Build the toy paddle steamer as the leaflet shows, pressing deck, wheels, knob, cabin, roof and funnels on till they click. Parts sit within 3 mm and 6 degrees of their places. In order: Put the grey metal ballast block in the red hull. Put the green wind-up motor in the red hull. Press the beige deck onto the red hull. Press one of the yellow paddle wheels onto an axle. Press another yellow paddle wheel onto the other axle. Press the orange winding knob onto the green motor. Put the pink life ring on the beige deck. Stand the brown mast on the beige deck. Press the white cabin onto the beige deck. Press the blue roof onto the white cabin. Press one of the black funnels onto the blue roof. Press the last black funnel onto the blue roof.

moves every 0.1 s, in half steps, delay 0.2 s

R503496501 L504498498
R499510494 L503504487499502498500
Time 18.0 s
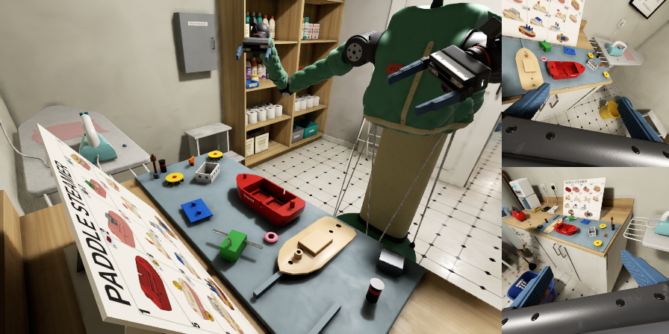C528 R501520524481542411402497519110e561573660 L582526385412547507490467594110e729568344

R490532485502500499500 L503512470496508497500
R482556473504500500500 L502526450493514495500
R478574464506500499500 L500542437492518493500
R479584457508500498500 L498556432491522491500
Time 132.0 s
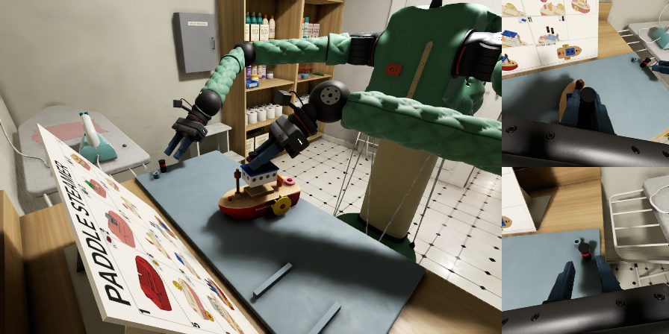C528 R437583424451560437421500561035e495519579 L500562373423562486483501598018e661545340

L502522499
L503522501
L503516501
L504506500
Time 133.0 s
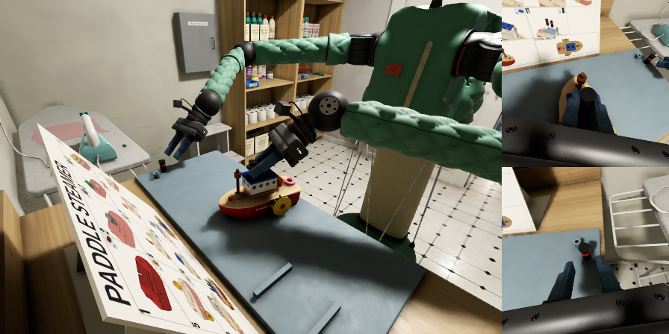C528 R437583425451560437421500561035e495519579 L500568373423562486483501598018e662548340

L503506501
L503506501
L504510500
L504510498
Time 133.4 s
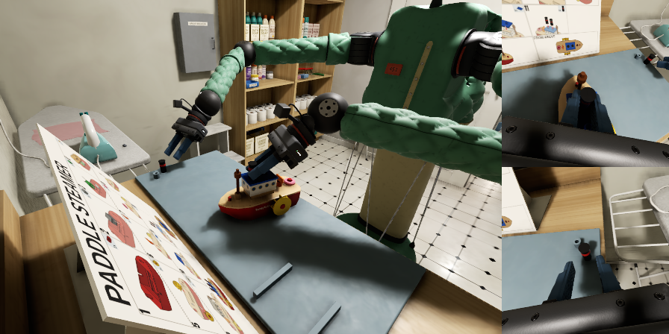C528 R437583424451560437421500561035e495518579 L500569373422562486483500598018e662548340

L502508499
hold
hold
L503506501
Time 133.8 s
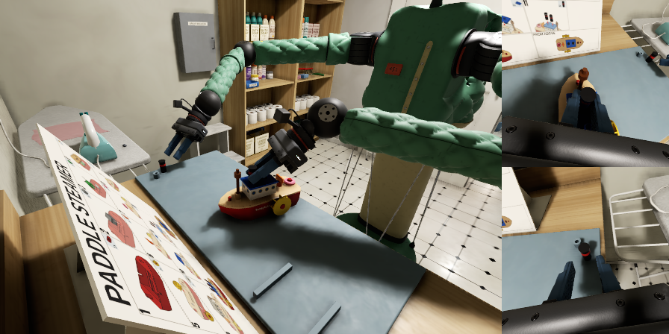C528 R437583424451560437421500561035e495518579 L500571373422562486483500598018e662549341

L503512501501500497500
L503514501
L502516499
L502518499501500497500
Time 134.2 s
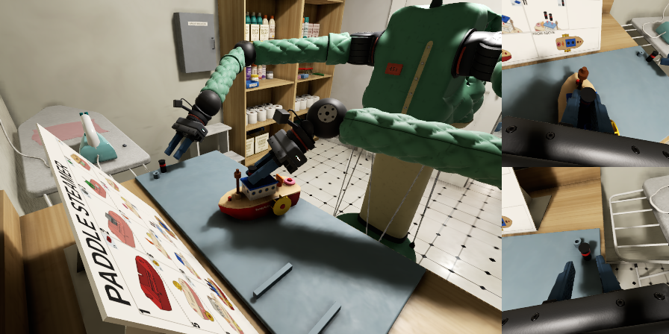C528 R437583425451560437421500561035e495518579 L500571373423562486483500598018e662550341

hold
hold
L502522499502500495500
L502528499
hold
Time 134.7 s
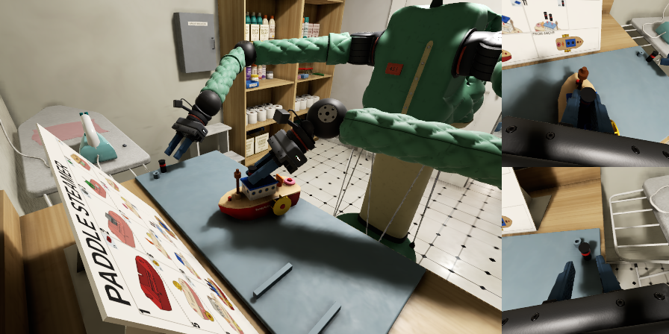C528 R437583425451560437421500561035e495519578 L500571373423562486483500598018e662550341

hold
hold
L500534500501498493500
L500538500
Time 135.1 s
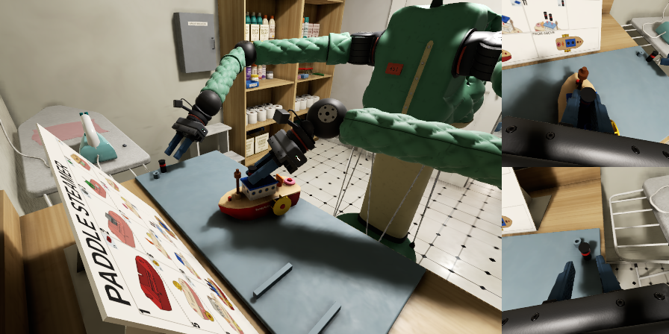C528 R437583425451560437421500561035e495519578 L500571373423562486483500599018e662550341

L500540500
hold
hold
L499544498502500490500
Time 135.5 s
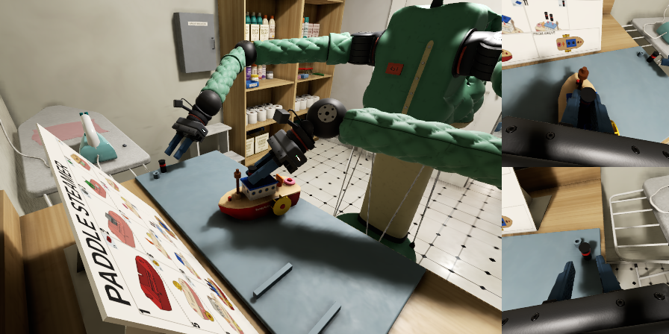C528 R438583425451560437421500561035e495519578 L500571373423562485482501598018e661550341

L499548498
hold
hold
L502548499
L503548501
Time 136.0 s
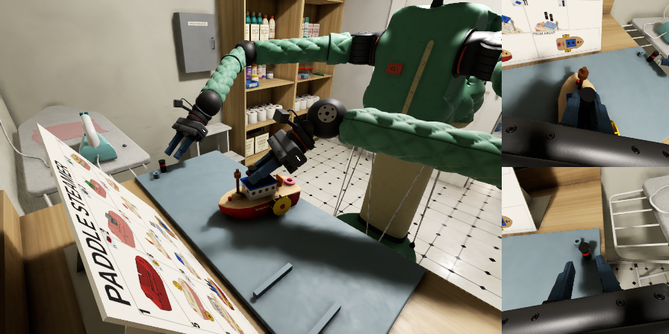C528 R438583425451560437421500561035e495519578 L500571373423562486482501598018e661550341

hold
hold
L503548501
L505548502
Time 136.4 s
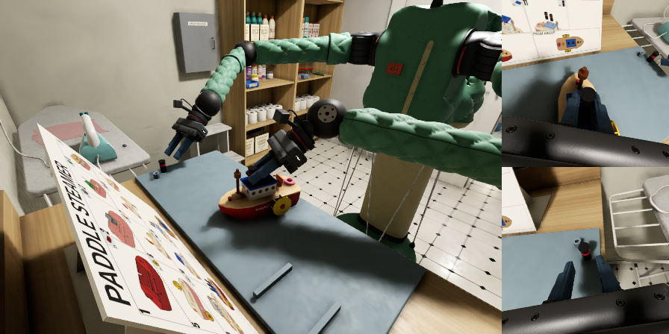C528 R437583425451560437421500561035e495519578 L500572373423562485482501598018e661550341

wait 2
L505526502502500495500
L504508500501500497510e492498502
L504502500499500498509
L503496501
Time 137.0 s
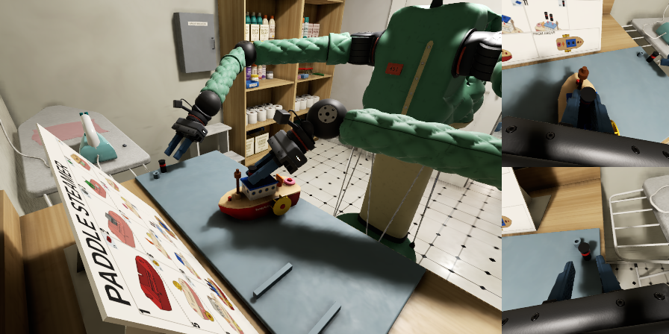C528 R437584424451560437421500561035e495519578 L500572373423562486482500598023e662550341

L506496504
L506496504
hold
L504494500
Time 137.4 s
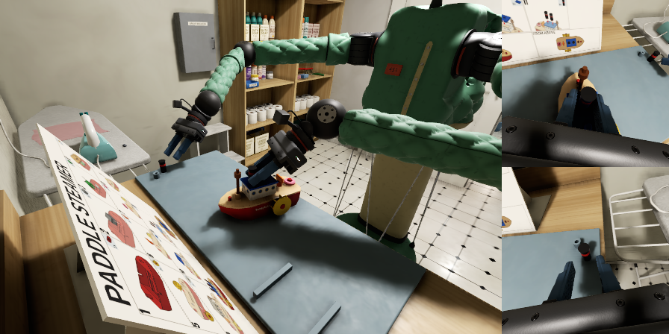C528 R437583425451560437421500561035e495518579 L500572373423562485482501598027e662550341

L512480501
L521462503501500502500
L527450505500506504500
L527452505498516505500
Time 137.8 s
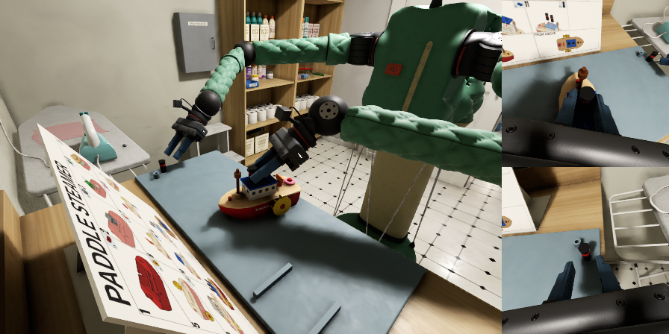C528 R437583424451560437421500561035e495518579 L501569373423562485482501598027e662549340

L521468501499526507500
L516486492501530511500e532488489
L512500488502532513500
L509506487502534513500
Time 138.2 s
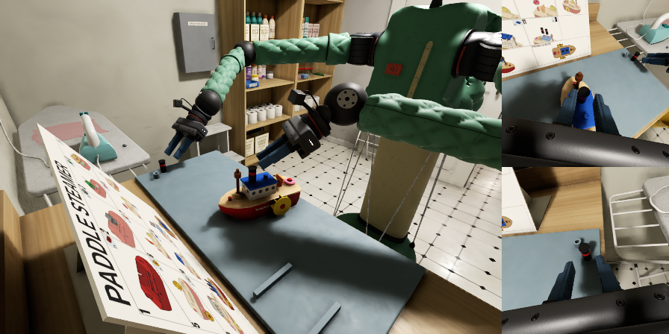C528 R437583425451560437421500561035e495518579 L506561373418557498499501600027e671544337

L508512489503534512500
L507510492503532512500
L508510489503532512500
L506512490503532512540
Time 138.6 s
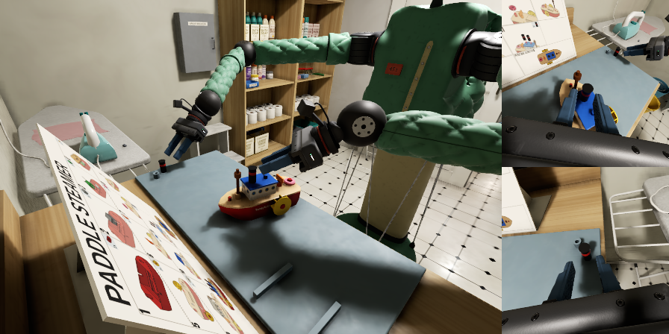C528 R437583424451560437421500561035e495518579 L507563371416551518521500598027e677543335

L506512490503532512540
L506510490505534511540
L507512492504534509540
L508512494507534510526
